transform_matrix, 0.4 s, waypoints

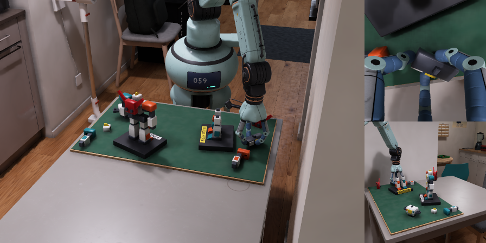R 505 132 794, 0 0 -100, -51 86 0, 35, tips 0 -25 146, 23 12 146, -23 12 146. Base. Camera 1769 -138 1603, -86 2 -50, 3 100 0
matrix: -0.862 -0.506 0.000 0.505 -0.506 0.862 -0.001 0.132 0.000 -0.001 -1.000 0.794; gripper: 0.035; thumb: 0.000 -0.025 0.146; index: 0.023 0.012 0.146; middle: -0.023 0.012 0.146
base: 0.000 0.000 0.000

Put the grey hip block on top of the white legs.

matrix: -1.000 -0.028 -0.012 0.494 -0.028 1.000 -0.006 0.115 0.012 -0.006 -1.000 0.845; gripper: 0.020; thumb: 0.000 -0.018 0.143; index: 0.011 0.007 0.142; middle: -0.011 0.007 0.142
